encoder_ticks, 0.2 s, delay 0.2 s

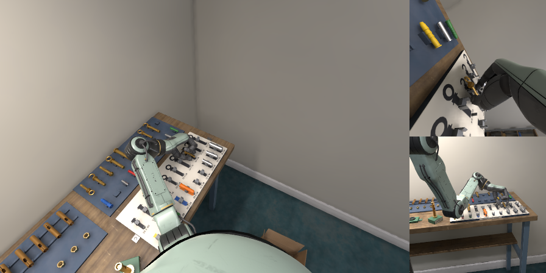R joints -45 21 90 -61 -99 36, 580 218 37, 8 -56 -82, 94 -24 25, 5, tips 19 38 149, 21 74 150, 8 51 88, -14 48 79. Torso joints 625. Base. Camera 105 21 752, 63 18 -76, 27 -96 0
1535,2282,3069,1354,920,2452,5,19,38,149,21,74,150,8,51,88,-14,48,79,625,0,0,2048

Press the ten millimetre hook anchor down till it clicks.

1591,2347,3046,1488,837,2339,6,19,38,149,21,75,150,8,52,89,-14,48,79,625,0,0,2048
